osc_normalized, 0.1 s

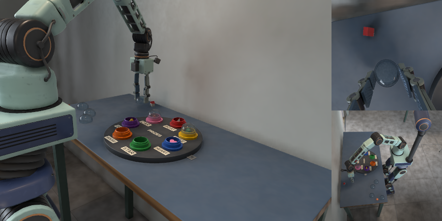R 578 246 67, 0 1 -100, 7 -100 -1, 49. Base. Camera -154 -673 412, 66 68 -33, 73 -69 4

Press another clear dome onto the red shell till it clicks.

[-0.012, -0.127, 0.048, 0.000, 0.000, 0.000, 0.42, 0.000, 0.000, 0.000]
